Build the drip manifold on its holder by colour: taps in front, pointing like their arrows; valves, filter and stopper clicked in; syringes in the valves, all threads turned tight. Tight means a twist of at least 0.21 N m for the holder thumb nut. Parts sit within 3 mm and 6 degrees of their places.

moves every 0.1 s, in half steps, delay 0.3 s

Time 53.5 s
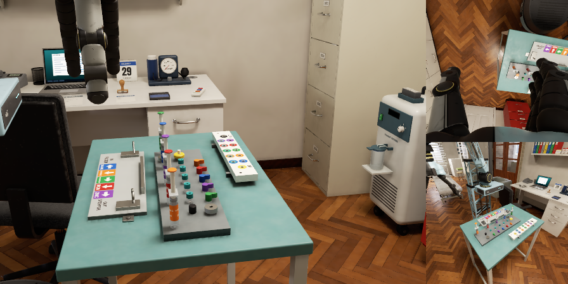C520 R456529402500600500473500596152t500408676i530590678m500590678r470590678e369431471

hold
Ri500503499r500503499
Ri500513494r500513494
Ri500520490r500520490
Ri500528483r500528483
Ri500522485r500522485
Ri500512491r500512491
Ri500506495r500506495
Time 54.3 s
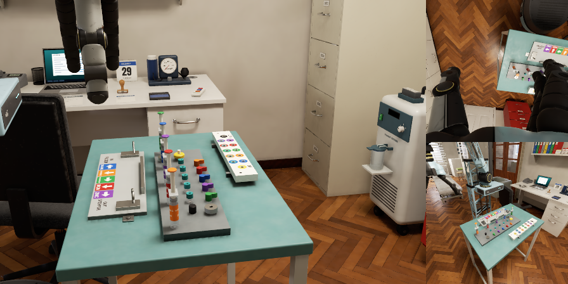C520 R456529402500600500473500596152t500408676i530610668m500590678r470610668e369431471

Ri500503497r500503497
hold
R500494500t500504500m500497500
R501486502t500507500m500493500
R505476513500504500500t500510500m500490500
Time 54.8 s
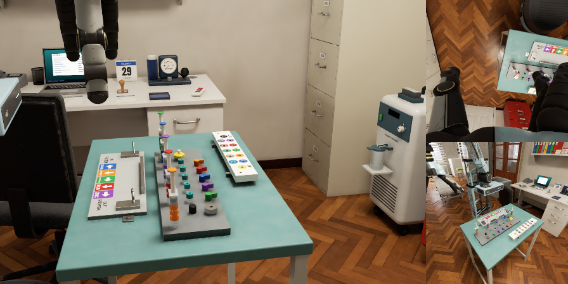C520 R456529402500600500473500596152t500407676i530623659m500590678r470623659e369431471

R512468532500512500500t500510499m500490499
R524472564501522497500t500510499m500490499
R537486593501532497500t500508500m500490500
R543496610501538497500t500507500m500490500
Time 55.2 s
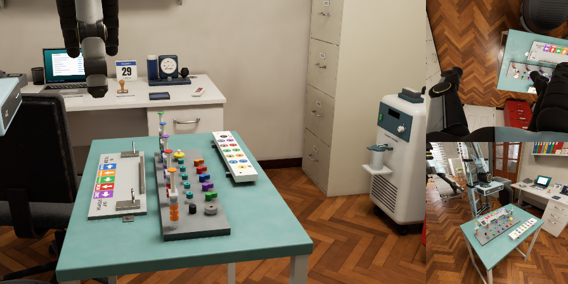C520 R456527403500600500474500597145t500414676i530621660m500583679r470621660e368431472

R547500615503540497500t500506500m500489500
R545500615502540495500t500507500m500489500
R545500615500540496500t500507500m500489500
R548500617500542496500t500508500m500489500
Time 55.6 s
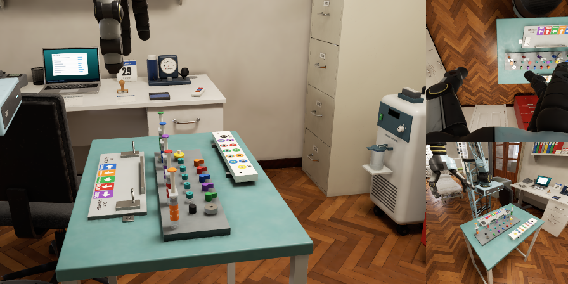C520 R465523423502600500499500600120t500426676i530621660m500568678r470621660e369426485

R546504617502542495500t500508500m500488500
R545520615502540495500t500509499m500488500
R545542615501540497500t500509499m500495500
R548568617501540497500t500509500m500495500
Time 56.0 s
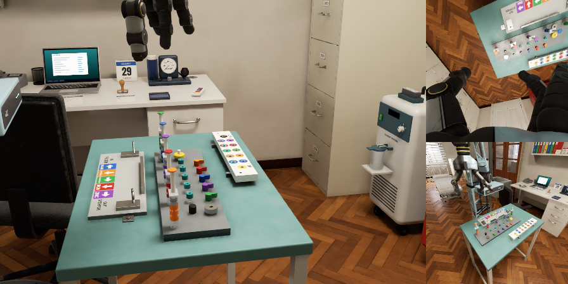C520 R475523447505600499530499595098t500433676i530621660m500555678r470621660e370423495

R550590616500542496500t500509500
R548602617498542494500t500509500
R546606617498540494500t500504500m500499500
R545604615499538496500t500509499i500502498m500484497r500502498e568526522
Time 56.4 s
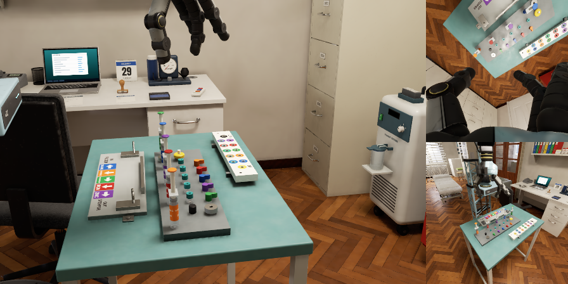C520 R483531469507600498554498584082t500442676i530621660m500547678r470621660e374423500

R543600610499538496500t500501500i500504497m500499500r500504497
R544598607499538496500t500504500
R544598607499536496500m500508501
R544598607499536496500
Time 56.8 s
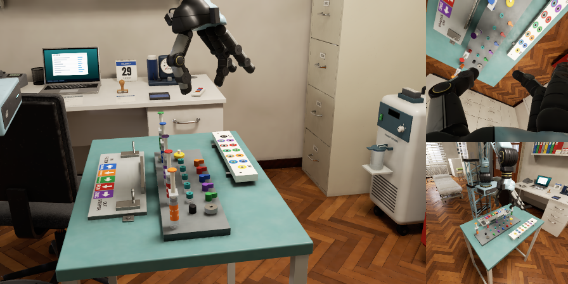C520 R494556496508599493579498562064t500451675i530620661m500538677r470620661e391429506

R543598603496536495500
R540596602496536495500
R536590589497530497500
R529582566499524498500
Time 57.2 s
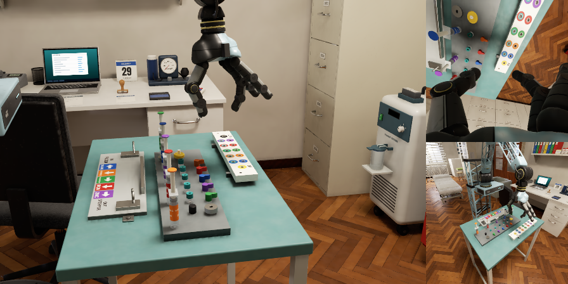C520 R502574516507599490591498541068t500453676i530624657m500544678r470624657e405436515

R516556537499514498500
R505528513
R500508500
hold
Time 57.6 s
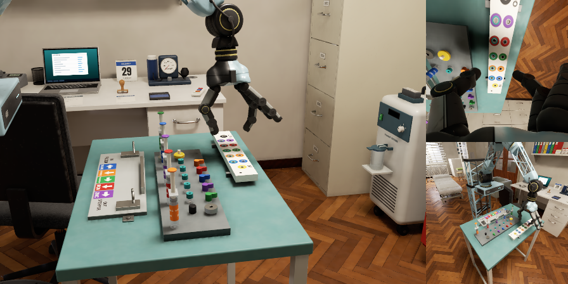C520 R510595535505599486598497517068t500453676i530625657m500545678r470625657e422450530

hold
R500500500
hold
hold
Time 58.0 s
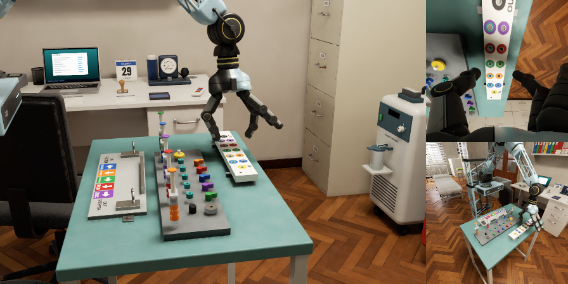C520 R511597536506599486598496517068t500453676i530625657m500545678r470625657e422451531

R497508497
R496518495
R496530495
R499536498
R500536500
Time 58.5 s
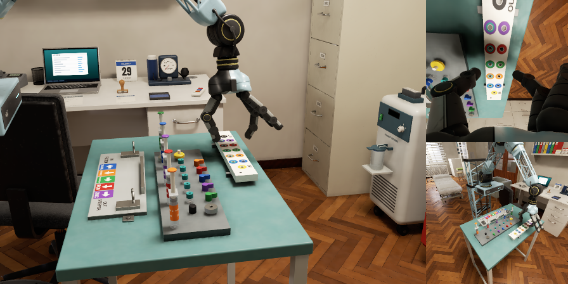C520 R510598536506599486598496517068t500453676i530625657m500545678r470625657e423451531

R500534500
R500526500
R500516500t500502500m500498500
R500506500t500505500m500495500
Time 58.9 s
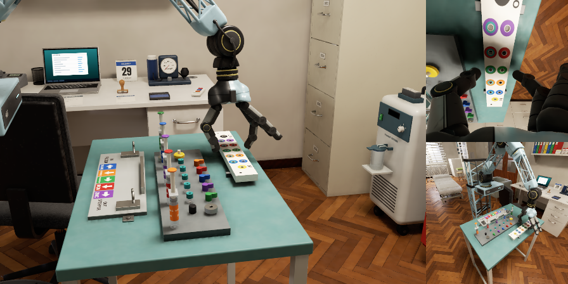C520 R510605535506599486598496517068t500453676i530625657m500545678r470625657e425454531

hold
Rt500505500m500495500
Rt500505500m500495500
Rt500505500m500495500
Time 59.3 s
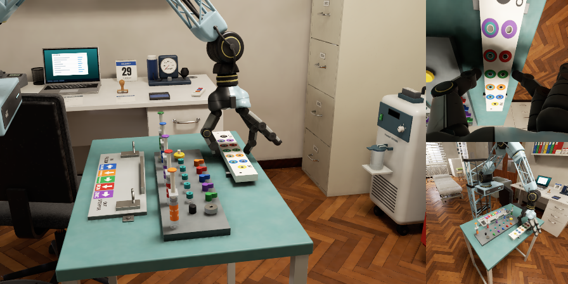C520 R510608535506599486598496517063t500455676i530625657m500542678r470625657e427456532

Rt500505500m500495500
Rt500505500m500501500
Rt500502499m500496499
Rt500506499i500495505m500489498r500495505
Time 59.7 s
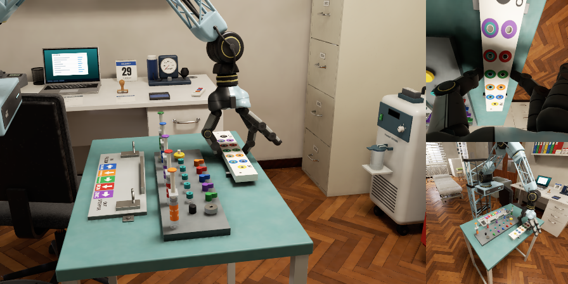C520 R510608535506599486598496517054t500460676i530625657m500538678r470625657e427456532

Rt500510498i500493506m500481496r500493506
Rt500511498i500493506m500481496r500493506
R500498500t500512497i500492506m500481495r500492506
R500490500i500492506r500492506
R498476501i500492506r500492506
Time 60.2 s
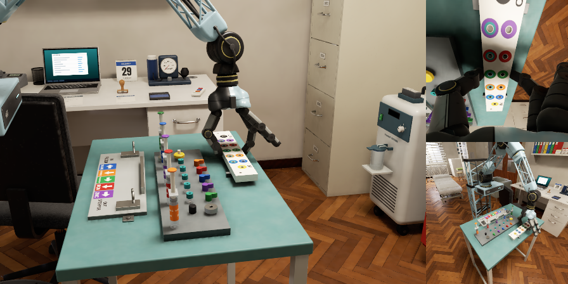C520 R510608535506599486598496517051t500462676i530619662m500536678r470619662e427456532

R496444500500504500500i500492505r500492505
R492416496500512500500i500492505r500492505
R479396491500528500500e446446493
R466392483500546500500i500493504r500493504
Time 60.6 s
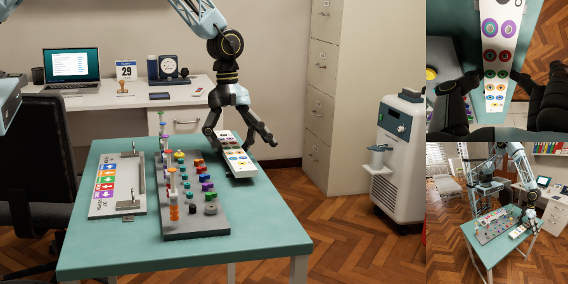C520 R510605535506599486598496517051t500462676i530611668m500536678r470611668e426455532

R457392478500558500500
R453396477500564500500
R450408476501566502500
R452426473501566502500i500498501r500498501
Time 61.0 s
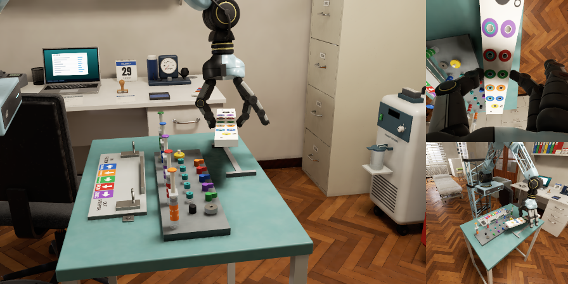C520 R505584532503599485600495492051t500462676i530602673m500536678r470602673e415444531

R453456473501566502500
R452482475499566503500
R452498473499568503500
R454498474501566502500
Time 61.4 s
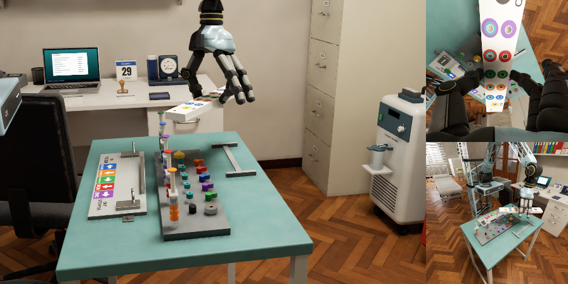C520 R495566527497599486585495447051t500462676i530599675m500536678r470599675e402434532

R452498473501566502500
R452498473501566502500
R452500473500566500500
R452498473500564500500
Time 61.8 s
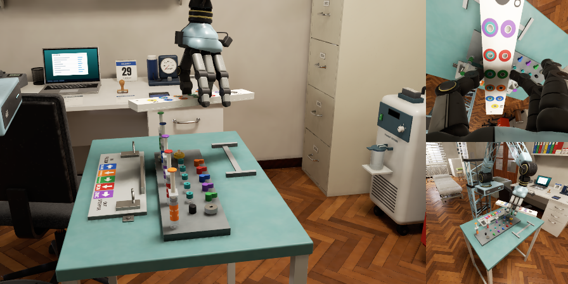C520 R484566522489599489549496413051t500462676i530599675m500536678r470599675e397432533

R452498473500564500500
R452498473501564502500
R450498474501566502500
R452498473500566500500
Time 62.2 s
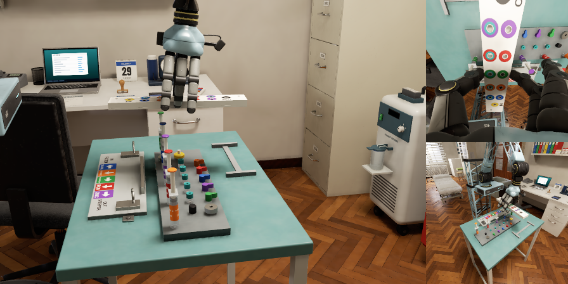C520 R474566517486599496503496400051t500462676i530599675m500536678r470599675e392429532

R452496473500564500500
R450498474501564502500
R450502474501566502500
R450510474500566500500
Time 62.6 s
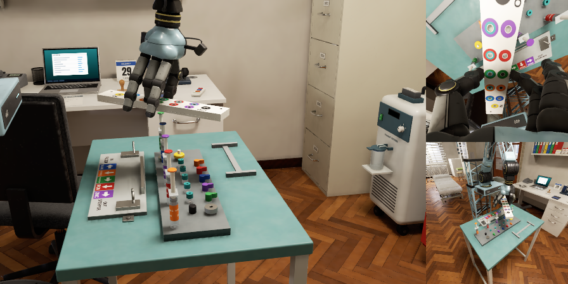C520 R463566511486599503455496411051t500462676i530599675m500536678r470599675e386426531

R450532474500564500500
R452558473501564502500
R457582476501558502500e530512489
R463596480498550501500e547520489
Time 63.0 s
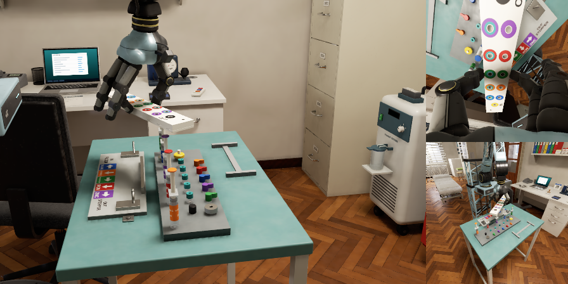C520 R451569505490599511415497447051t500462676i530599675m500536678r470599675e379422528

R474592486498534501500
R487580494500516500500
R495554498
R497526499
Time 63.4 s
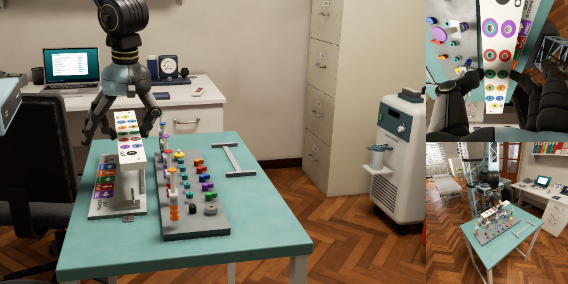C520 R444586501493599514402496479051t500462676i530599675m500536678r470599675e385425527

R500506500
hold
hold
hold
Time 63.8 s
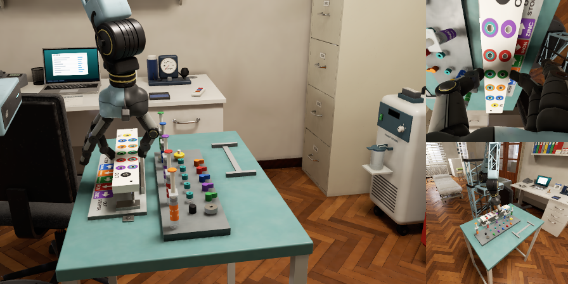C520 R443596501494599514401496483051t500462676i530599675m500536678r470599675e395430525

hold
R501500502498502501500
R500502506496502500500
R501504508493502498500
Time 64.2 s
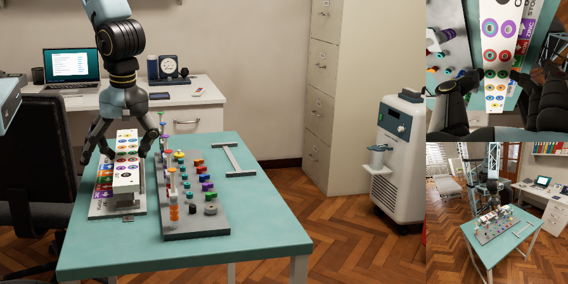C520 R443596501494599514402496483051t500462676i530599675m500536678r470599675e395430525

R500506506
R499510503
R500510500
R500508500
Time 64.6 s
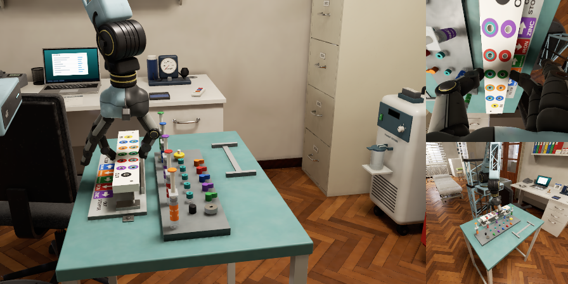C520 R443597502495599511401496484051t500462676i530599675m500536678r470599675e395430527

R500508500
R499510498
R500510500
R500508500
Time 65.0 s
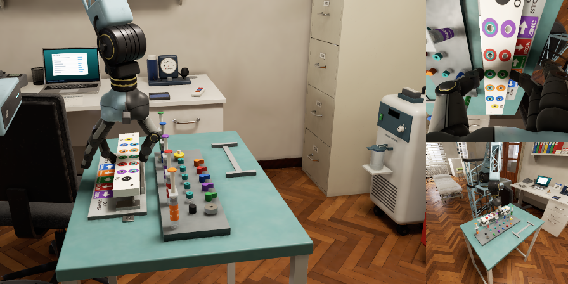C520 R443599502495599511401496485051t500462676i530599675m500536678r470599675e397431527

R500508500
R500510500
R500510500
R500508500
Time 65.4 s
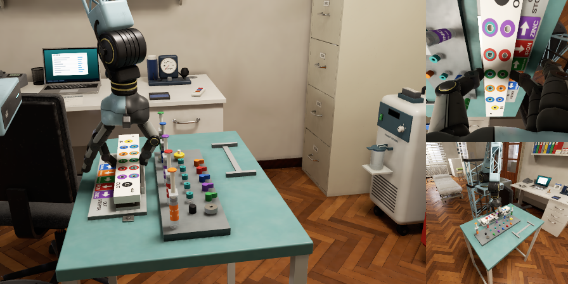C520 R443601502494599511401496484050t500462676i530599675m500536678r470599675e399432527

R500508500
R500508500
hold
hold
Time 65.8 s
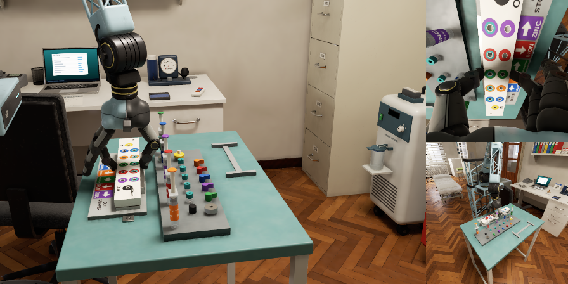C520 R443604502495599511401496484050t500462676i530599675m500536678r470599675e402434526

hold
hold
R500490500
R500480500
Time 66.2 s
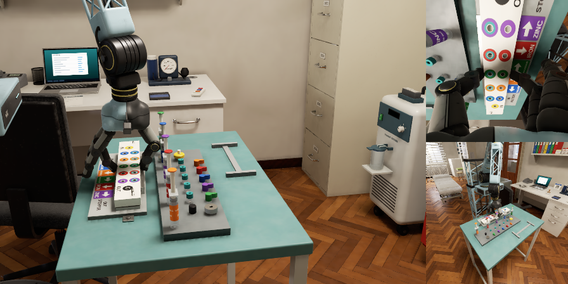C520 R443605502495599511401496484050t500462676i530599675m500536678r470599675e402434526

R500474500
R500474500
R500476500
R499476498
R501474497
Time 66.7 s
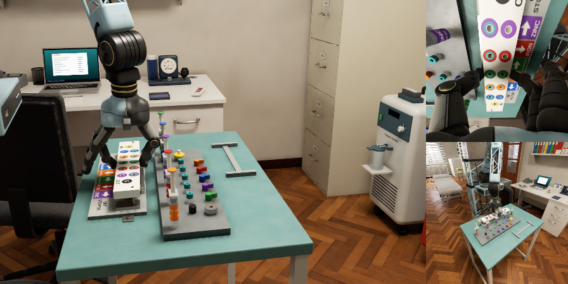C520 R443602502495599511401496484050t500462676i530599675m500536678r470599675e400433527

R501472497
R499478498
hold
hold
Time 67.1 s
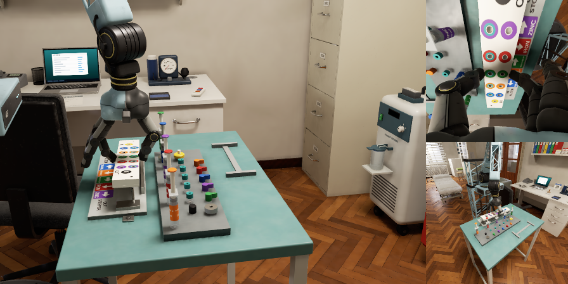C520 R443598502494599511401496484051t500462676i530599675m500536678r470599675e396430528

R500498496
hold
hold
hold
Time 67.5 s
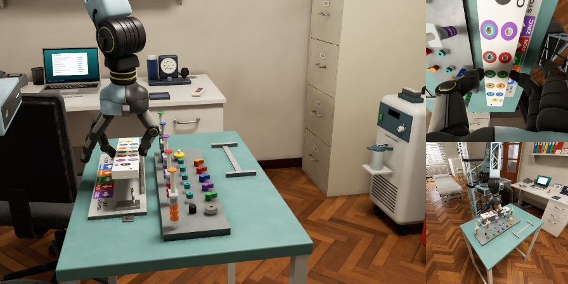C520 R443595503495599511401496484051t500462676i530599675m500536678r470599675e394429528

hold
hold
hold
R500500496506500500500
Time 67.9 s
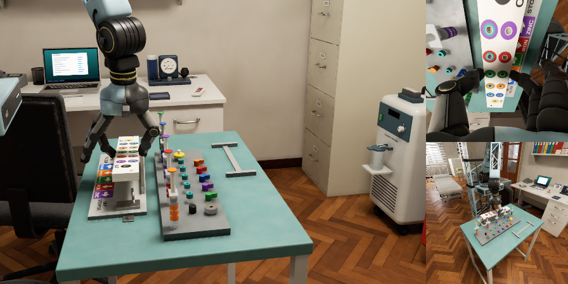C520 R443595502495599511401496484051t500462676i530599675m500536678r470599675e394429528

R499504492516500498500
R498508490518500497500
R500508494512500498500
R501496502496500501500
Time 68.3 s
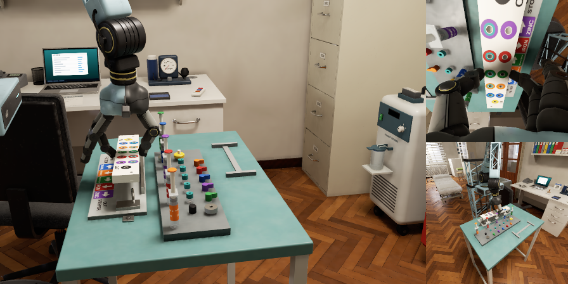C520 R443595502495599512401497484051t500462676i530599675m500536678r470599675e394429527

hold
hold
hold
hold
